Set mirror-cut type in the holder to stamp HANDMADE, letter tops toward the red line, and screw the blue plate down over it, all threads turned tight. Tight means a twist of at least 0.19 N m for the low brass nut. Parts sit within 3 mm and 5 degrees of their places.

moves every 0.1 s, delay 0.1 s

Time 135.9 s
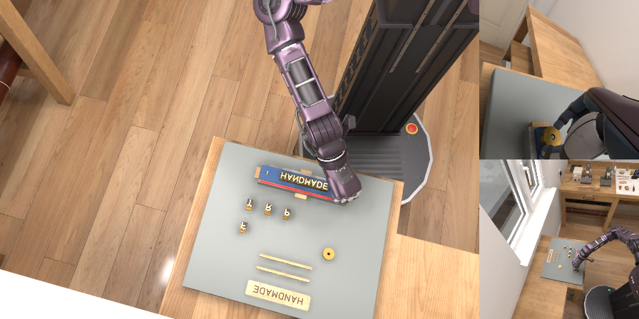C570 R564752325502600497559497419012t512522605i513556606m505536562r491534555l482532550e525685401

Rt502516495i502485495m500500499r500500499l500501499
Rt504530488i505472488m500500497r500500497l500500498
Rt505538480i507465480
Ri507466481m500500497l501500498
Rm500500497r500500498l501501498
Rr500500498
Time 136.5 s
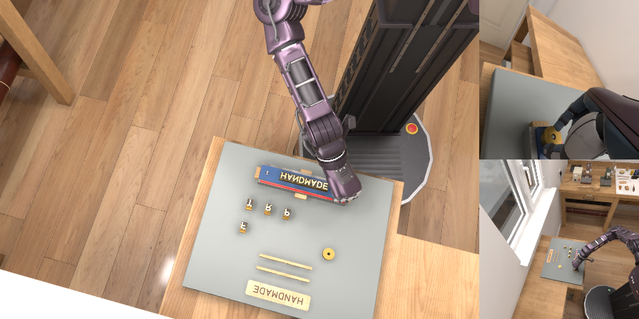C570 R564753325502600497559497419009t512524604i513554605m505536558r492534552l483533547e525685401

Ri507466481m500500497r500500498l500500498
R501499499500502500500
R501499499500507500500m500500498r500500498l500500498
R502500499500513500500
R502500499500518500500m500501498r500501498l500501498
R501499499500520500500
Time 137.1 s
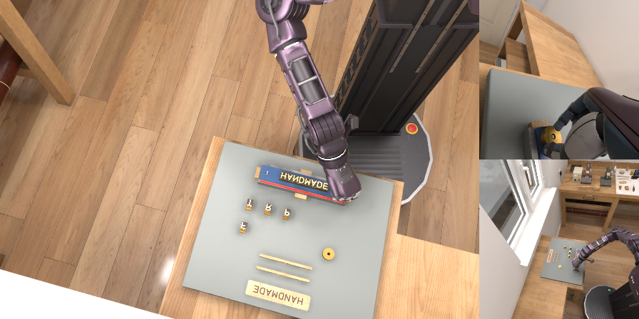C570 R564753325501600497549497413009t511524604i513554605m506537555r492534549l482533544e529690405

R501500499500522500500
R501500499499521500500
R501499499499520500500t507537480r500501499l500501499
R501500499500519500500
R501500499500519500500
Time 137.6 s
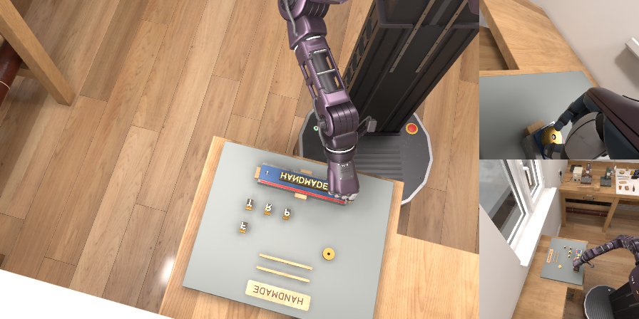C570 R564753325501600496517496401009t511524604i513554605m506537553r492535547l482535543e542700413

R501500499500517501500
R501499500500516501500
R501499499500516501500
R500500499500517500500
R500500499500517500500t510537481r500501500
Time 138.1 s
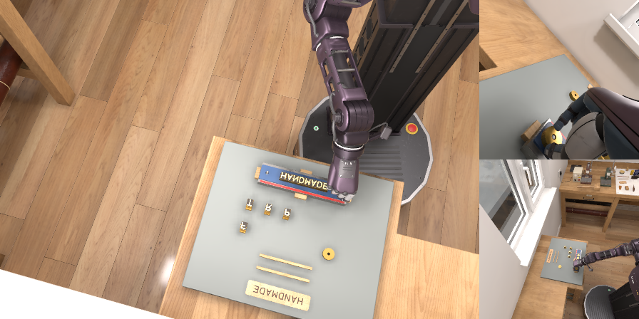C570 R564753325500600496488496401009t510524604i513554605m506537553r492536547l482535542e556707416

R501500500500517500500
R501500500500516501500
R501500500500516501500
R501500500500516500500e517506496
R501500500500516500500e509504494
